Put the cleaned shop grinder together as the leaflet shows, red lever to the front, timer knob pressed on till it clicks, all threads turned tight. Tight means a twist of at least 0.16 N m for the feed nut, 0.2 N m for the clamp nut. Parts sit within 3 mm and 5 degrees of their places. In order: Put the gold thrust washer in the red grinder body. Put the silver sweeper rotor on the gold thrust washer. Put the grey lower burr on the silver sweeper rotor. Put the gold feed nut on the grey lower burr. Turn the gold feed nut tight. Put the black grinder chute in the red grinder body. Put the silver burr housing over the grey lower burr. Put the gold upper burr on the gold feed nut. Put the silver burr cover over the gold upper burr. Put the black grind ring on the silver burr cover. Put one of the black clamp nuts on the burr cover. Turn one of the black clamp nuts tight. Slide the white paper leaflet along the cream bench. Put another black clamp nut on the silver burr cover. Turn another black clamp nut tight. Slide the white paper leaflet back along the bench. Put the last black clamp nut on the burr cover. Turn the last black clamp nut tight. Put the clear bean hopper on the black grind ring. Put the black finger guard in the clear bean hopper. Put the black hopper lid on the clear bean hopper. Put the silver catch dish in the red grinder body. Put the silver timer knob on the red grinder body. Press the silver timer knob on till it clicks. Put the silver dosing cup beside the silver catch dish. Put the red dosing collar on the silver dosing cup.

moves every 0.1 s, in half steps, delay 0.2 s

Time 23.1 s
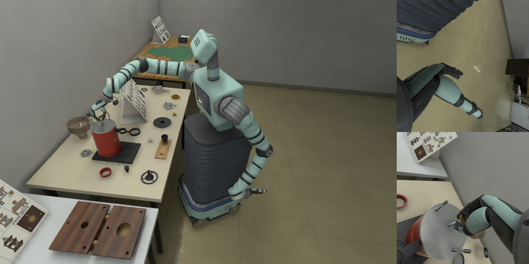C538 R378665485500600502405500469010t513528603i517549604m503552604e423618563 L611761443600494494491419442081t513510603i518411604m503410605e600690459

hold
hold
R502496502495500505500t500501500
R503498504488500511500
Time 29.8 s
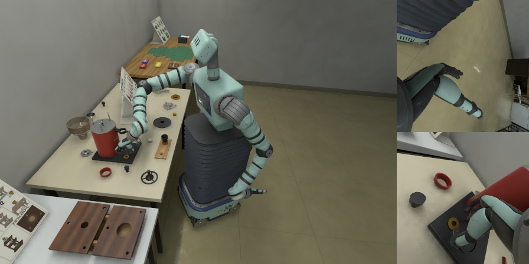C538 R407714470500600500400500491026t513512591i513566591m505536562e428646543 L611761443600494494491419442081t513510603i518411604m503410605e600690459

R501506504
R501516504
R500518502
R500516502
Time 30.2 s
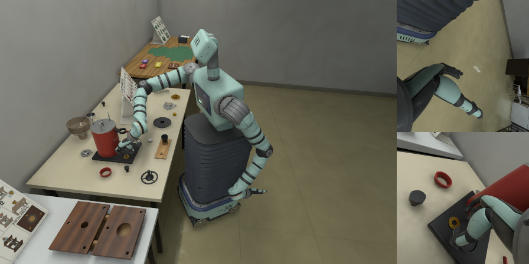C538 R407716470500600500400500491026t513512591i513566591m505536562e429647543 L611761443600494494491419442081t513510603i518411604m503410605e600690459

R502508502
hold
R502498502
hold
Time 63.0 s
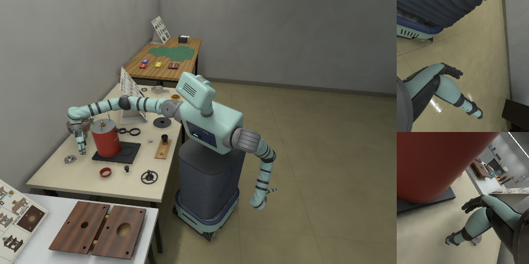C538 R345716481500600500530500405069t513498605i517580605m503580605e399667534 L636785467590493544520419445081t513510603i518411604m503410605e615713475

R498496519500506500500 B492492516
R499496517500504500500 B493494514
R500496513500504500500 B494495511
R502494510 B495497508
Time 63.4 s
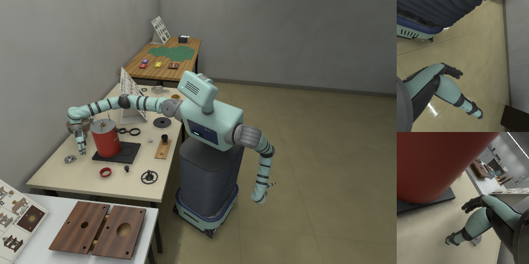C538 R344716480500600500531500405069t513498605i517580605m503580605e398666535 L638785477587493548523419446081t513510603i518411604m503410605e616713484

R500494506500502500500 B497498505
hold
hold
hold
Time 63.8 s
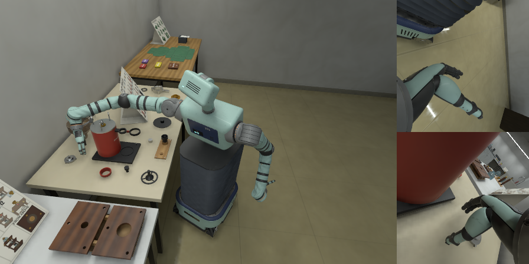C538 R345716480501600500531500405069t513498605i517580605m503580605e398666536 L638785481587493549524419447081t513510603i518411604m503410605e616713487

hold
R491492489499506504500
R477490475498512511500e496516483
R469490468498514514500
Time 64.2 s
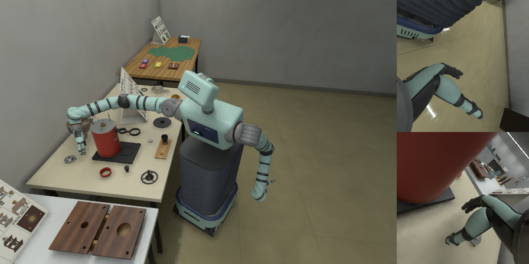C538 R343716479499600500529500404069t513498605i517580605m503580605e398666535 L638785481587493550524419447081t513510603i518411604m503410605e616713487

R466492466497516516500
R469496468495516515500
R476498476498512511500
R486498485499506507500
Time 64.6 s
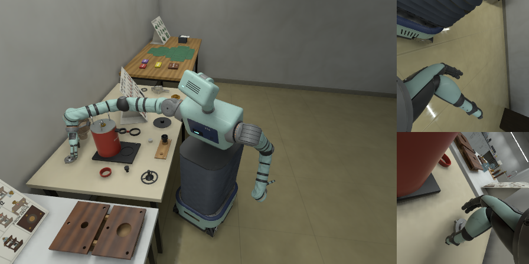C538 R336715472489599498518500402069t513498605i517580605m503580605e397669530 L638785481587493549524419447081t513510603i518411604m503410605e616712487

hold
hold
hold
hold
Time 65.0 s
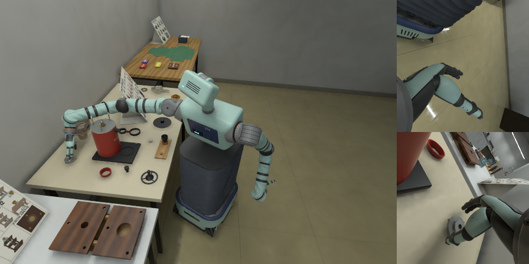C538 R333715470486599498515500401069t513498605i517580605m503580605e396669529 L638785481587493549524419447081t513510603i518411604m503410605e616712487

hold
R506494500
hold
hold
hold
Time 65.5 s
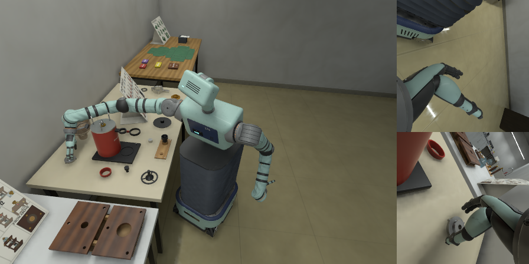C538 R334715470486599498515500401069t513498605i517580605m503580605e396669529 L638785481587493549524419447081t513510603i518411604m503410605e616712487

R503494500 L502502501
R502492501e497504503 L502508501e496512502
R502492501e496508507 L503516503e492522503
Re495514509 L502524501501500498500e493528502
Re495512509 L503528500e493530496
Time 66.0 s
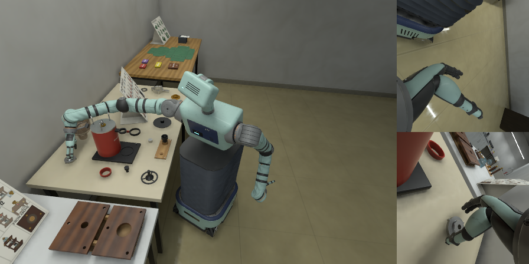C538 R334715470486599498515500401069t513498605i517580605m503580605e396670530 L638787481587493550524419447081t513510603i518411604m503410605e615715487

Re496514507 L503532500e494532498
R503492503e496512505 L500530500e491530498
R504498501e496514502 L500528500e490526499
Re497510500 L501520498499500502500e493520499
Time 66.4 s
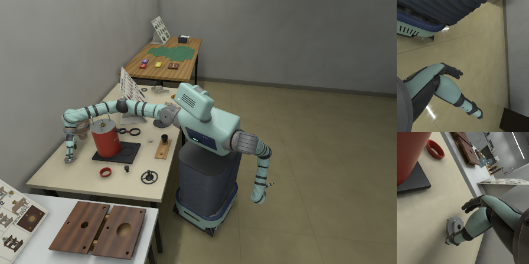C538 R334715469486599498515500401069t513498605i517580605m503580605e395673532 L638794481587492549523419446081t513510603i518411604m503410605e614722486

R504500501 L501512498e494514500
R502496501
hold
L502500501
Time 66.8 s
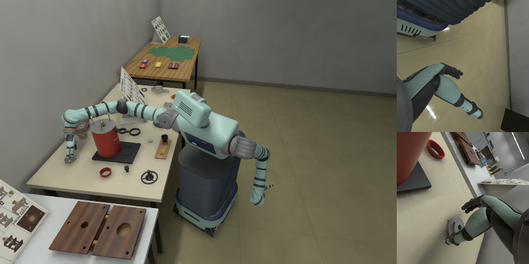C538 R334715469486599498515500401069t513498605i517580605m503580605e395673532 L638797481587493550524419447081t513510603i518411604m503410605e613725487

hold
hold
R491502495500502503500
R479506490499504504500
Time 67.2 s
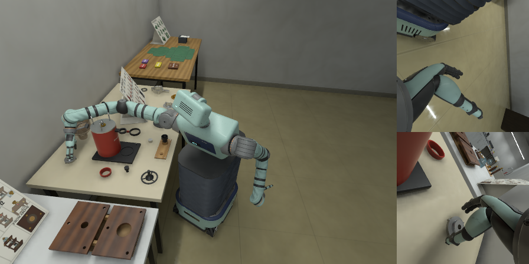C538 R334715470486599498515500401069t513498605i517580605m503580605e395674532 L638797481587493549524419447081t513510603i518411604m503410605e613725486

R478508489499504504500
R481508489499504504500
R490502494
hold
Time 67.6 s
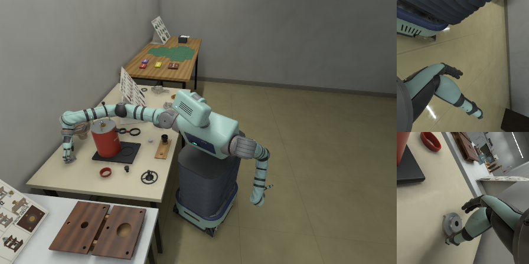C538 R328717467484599498512500401069t513498605i517580605m503580605e393678527 L638797481587493549524419447081t513510603i518411604m503410605e613725486

hold
R502508501
R500522503
R500524503
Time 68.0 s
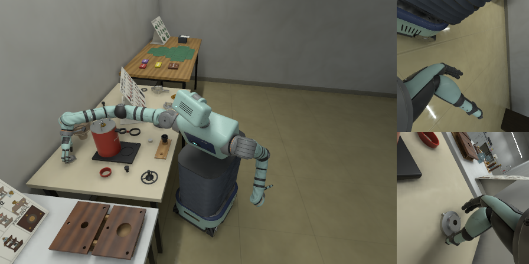C538 R328719467483599498512500401069t513498605i517580605m503580605e393679526 L638797481587493549524419447081t513510603i518411604m503410605e613725486

R502520501
R503510500
hold
hold
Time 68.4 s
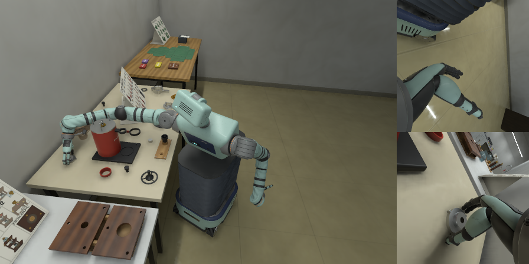C538 R327723467483599498512500401069t513498605i517580605m503580605e393681526 L638797481587493549524419447081t513510603i518411604m503410605e613725486

Rt500505500i500494500m500495500
hold
Ri500494500m500495500
Rt500505500i501494500m500495500
Rt500505500i501493500m500495500
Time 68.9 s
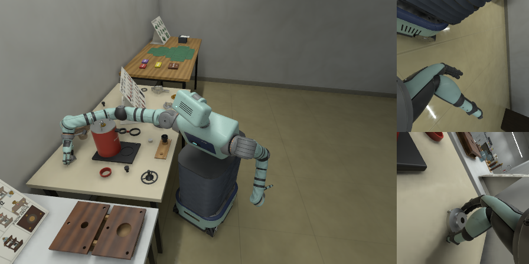C538 R328723467483599497512499401061t513502605i517576605m503576605e393681526 L638797481587493549524419447081t513510603i518411604m503410605e613725486

Rm500495500
Rt500499500i500498500m500495500
Rt500501500m500499500
Rt500512500i500492501m500497500
Rt501524498i500485499m500495499
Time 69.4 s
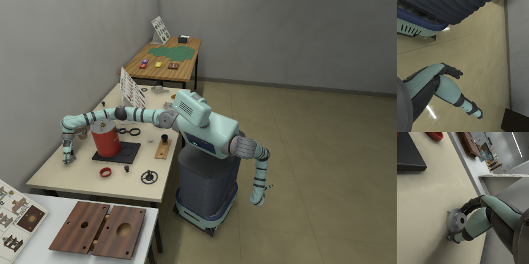C538 R328723467483599497512499401055t513504604i518572605m503571605e393681526 L638797481587493549524419447081t513510603i518411604m503410605e613725486

Rt502530495i499480498m500491498
hold
Ri499479497m501489498
Rt501527495
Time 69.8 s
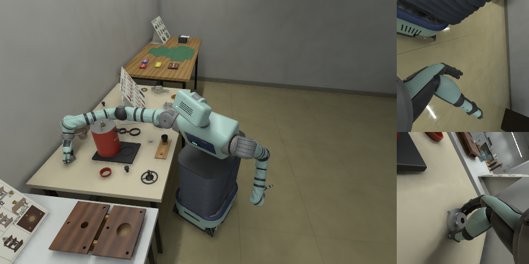C538 R328723467483599497512499401051t513508605i518572605m503571605e393681526 L638797481587493549524419447081t513510603i518411604m503410605e613725486

R502484501
R502462501502502501500
R504432501502506501500
R507410501500514500500
R507398501500520500500
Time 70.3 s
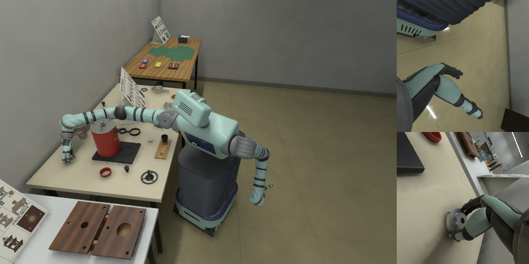C538 R327718467483598498511500401051t513508605i518571605m503571605e393677527 L638797481587493549524419447081t513510603i518411604m503410605e613725486

R508396499500522500500
R513396500500522500500
R516396500500522500500
R521398500499524502500
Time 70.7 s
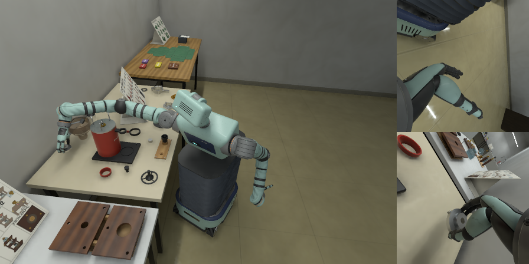C538 R329697467483598501495500400051t513508605i518571605m503571605e394667529 L638797481587493549524419447081t513510603i518411604m503410605e613725486

R528400501499524502500
R540404503498522499500
R550410503498522499500
R562418508500522500500
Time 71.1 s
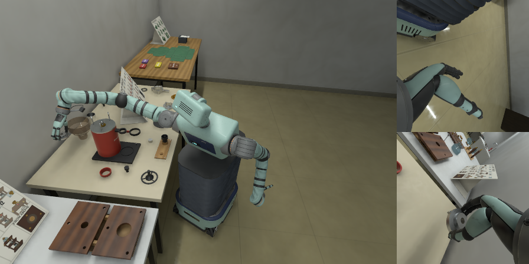C538 R334675467483598504477500403051t513508605i518571605m503571605e397658531 L638797481587493549524419447081t513510603i518411604m503410605e613725486

R575430514500522500500
R584446522500522500500e564428555
R590460530500522500500e577428558
R592474537498522499500e584440559
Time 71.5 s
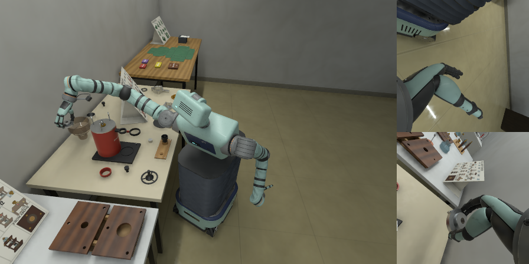C538 R348659470483598507460500408051t512508605i518571605m504571605e407644541 L638797481587493549524419447081t513510603i518411604m503410605e613725487

R591486544500522497500e577466558
R589500547500522497500e562496556
R584512543500520497500e552514553
R566526531500516497500e531522540
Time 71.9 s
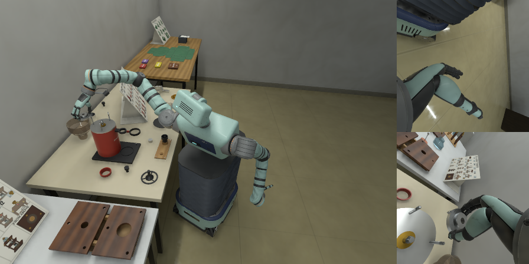C538 R367654479484598510445499417051t512508605i518571605m504571605e424636555 L638797481587493549524419447081t513510603i518411604m503410605e613725486

R535536514e508526525
R512532505e494520510
R503514500501500498500e494510500
R503500500
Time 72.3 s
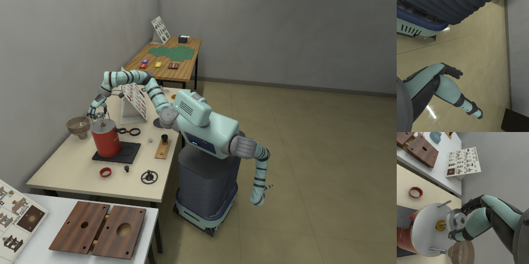C538 R378661485486598510437499423051t512507605i518571605m504571605e428641562 L638797481587493549524419447081t513510603i518411604m503410605e613725486

hold
hold
R503502503498500496500
R503508505495500493500t503528495i499480497e495514506
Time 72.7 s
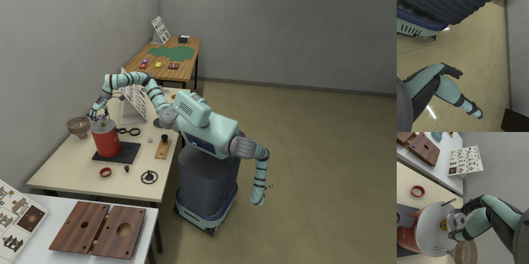C538 R379663485486598511437500423051t512507605i518571605m504571605e428642562 L638797481587493549524419447081t513510603i518411604m503410605e613725487

R505512504e493520508
R503514503e493516505
R503518500
R503520500
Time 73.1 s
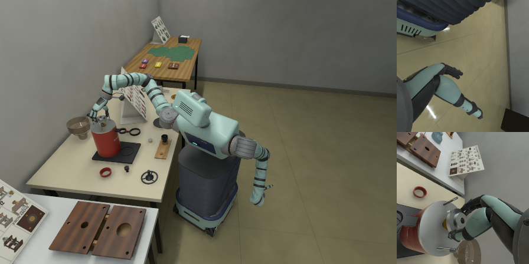C538 R379666486489599509437500423051t513507605i518571605m504571605e428645563 L638797481587493549524419447081t513510603i518411604m503410605e613725486

R502522501
R502524501
R504516501
hold
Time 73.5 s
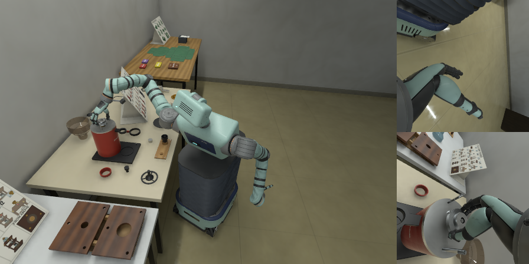C538 R379671485489599509437500423051t513507605i518571605m504571605e428646564 L638797481587493549524419447081t513510603i518411604m503410605e613725486

hold
Rt501521497i499485498m500492499
Rt500507500i500495500m500497500
Rt500499500i500501500m500501500
Rt500499500i500501500m500501500
Rt501498500i500502500m500502500
Rt501498500i500502500m500502500
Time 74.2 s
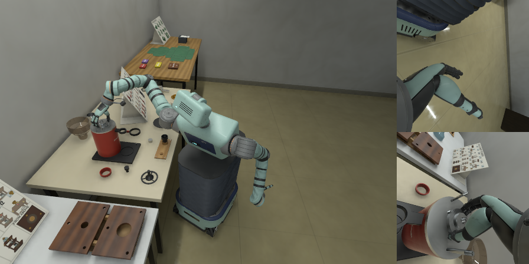C538 R379673485489599509437500423055t512506605i518573605m503573605e429646565 L638797481587493549524419447081t513510603i518411604m503410605e613725486

Rt501494500i500505500m500505500
Rt500492500i500508500m500508500
Rt500494500i500505500m500505500
hold
R502492501
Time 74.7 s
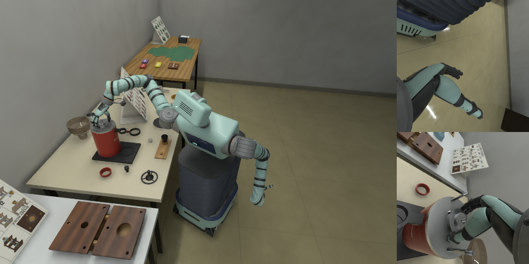C538 R379673485489599509437500423068t513499605i518580605m503579605e429646565 L638797481587493549524419447081t513510603i518411604m503410605e613725486

R502472501t500501500
R500448500e479504490
R489432501e463508481
R479426506500502500500e466500476
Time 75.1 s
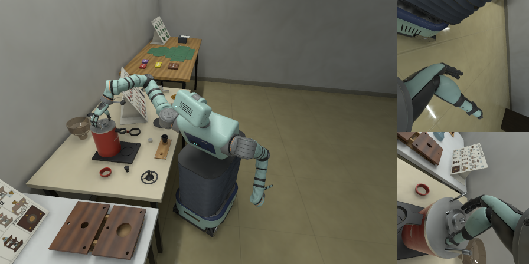C538 R379669486489599509437500423070t513498605i518580605m503580605e427646563 L638797481587493549524419447081t513510603i518411604m503410605e613725486

R487448521500504500500
R501474535
R505488528499502502500 L502500501499500502500
hold
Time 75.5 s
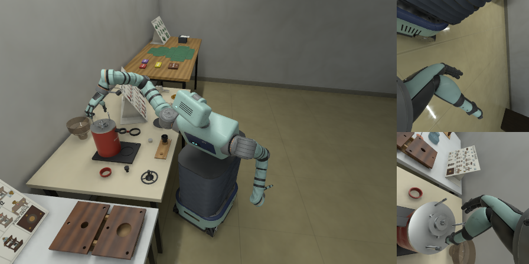C538 R376657488490599509435500424069t513499605i518580605m503580605e425646562 L638797481587493549524419447081t513510603i518411604m503410605e613725487

L501498498
hold
hold
hold
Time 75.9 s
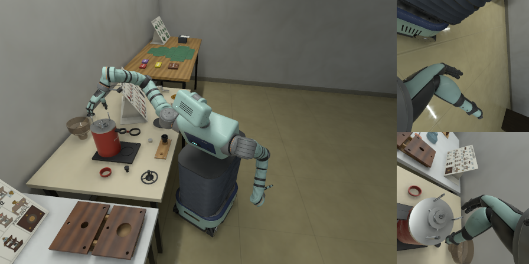C538 R376656491490599508435500424069t513499605i518580605m503580605e425646562 L638797480587493550524419447081t513510603i518411604m503410605e613724487

R503492503 L500498500
R505484504e513472503 L500490500e497494503
R505472504e522446508 L498480499e496484505
R506460505497500500500e521434510 L501470498499500502500e498476506
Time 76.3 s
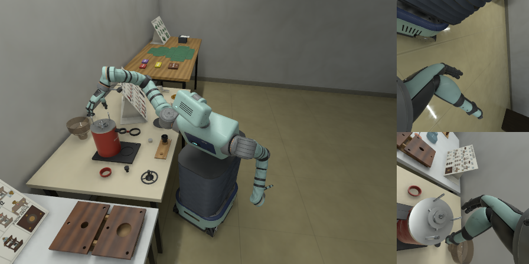C538 R376655491490599509435500424069t513499605i518580605m503580605e427644563 L638796480587493550524419447081t513510603i518411604m503410605e613724487

R507454504e516430509 L501462498e498470509
R504448501499500502500e510428506 L500454500e497466513
R502448501e506432505 L500452500500500500500e497464513
R502452501e503438505 L500454500e495464512
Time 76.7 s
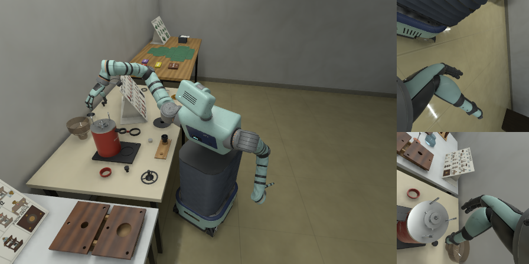C538 R377645492489599507435499424069t513499605i518580605m503580605e431628565 L638788480587494550525418448081t513510603i518411604m503410605e612717489

R502456501e502442507 L500456500e495466509
R503456500e500444506 L500458500e496466507
R503460500e499448507 L502462501e498468506
R502458501e498450506 L502462501e498468506
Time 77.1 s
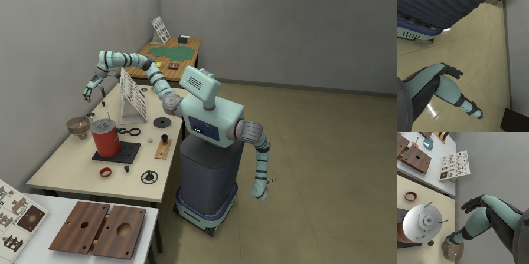C538 R377635492489599507435499424069t513499605i518580605m503580605e432615566 L638778480587495550525418448081t513510603i518411604m503410605e612709491

R502460501e498450506 L500462500e496468505
R503458500e498450506 L500460500e495466506
R501456498e496450505 L502458501e496464507
R501456498e495452503 L502456501e496464507
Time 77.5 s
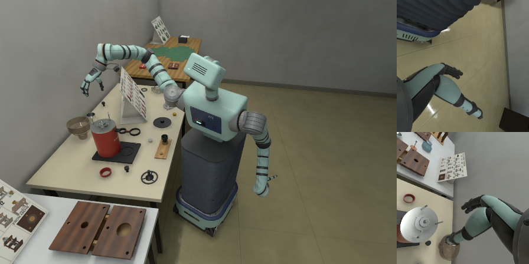C538 R377626492489599507435498424069t513499605i518580605m503580605e431603568 L638769480587495550525418448081t513510603i518411604m503410605e611702493

R503458500e496454505 L502456501e495466506
R503458500e496456505 L502458501e495466506
R503460500e495458503 L503460500e496466505
R501460498e493460502 L503458500e493466505
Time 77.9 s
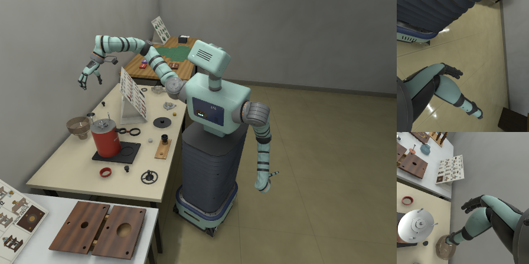C538 R376617492489599507435498424069t513499605i518580605m503580605e430593568 L638760480587494550525418448081t513510603i518411604m503410605e610694494

R501458498500500500500e493458502 L502458501e492466506
R501456498e494458500 L502456501e492466506
R501458498e494462500 L502458501e490466505
R501464498e493464502 L502462501501500498500e490468502
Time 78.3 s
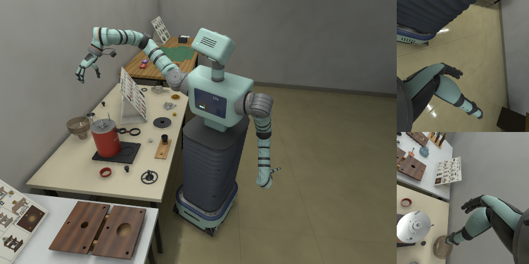C538 R376608491490599507435499424069t513499605i518580605m503580605e428584569 L638751480587494550525418448081t513510603i518411604m503410605e608686496

R501470498500500500500e493464502 L502468501e491470498
R501478498e497470500 L502478501e491478498
R500490497503500500500e498484499 L502488501e490490502
hold
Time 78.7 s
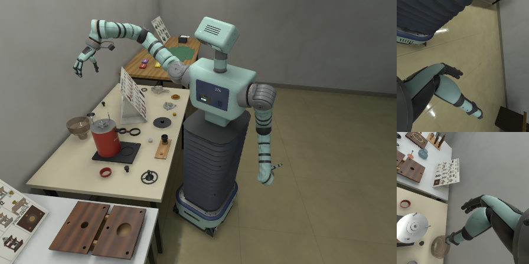C538 R376602491490599508435499424069t513499605i518580605m503580605e427576569 L638744481587493550524419447081t513510603i518411604m503410605e606679496

R501496498500500500500
hold
hold
hold
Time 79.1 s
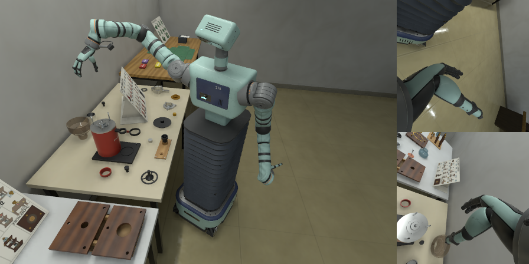C538 R376603491490599509435500424069t513499605i518580605m503580605e427576569 L638744481587493550524419447081t513510603i518411604m503410605e605679496

B497498495
B490492482
L500496503500500500500 B481486466
B472481452
L501496508 B466478442
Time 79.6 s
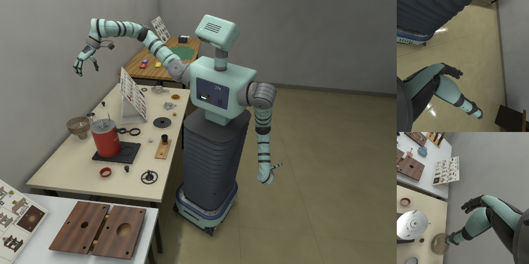C538 R375602499490599510432501427069t513499605i518580605m503580605e431575581 L637744479588493546522419446081t513510603i518411604m503410605e604679498

B462475435
B461474432
B462475434
B466478441
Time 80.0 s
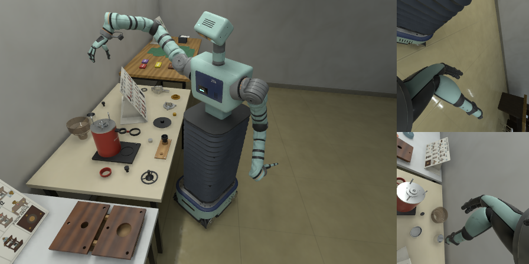C538 R377602550492599510420500441069t513499605i518580605m503580605e448575619 L631743482595493529512419443081t513510603i518411604m503410605e602679505

B472481451
B480486464
B489492480
B495495490
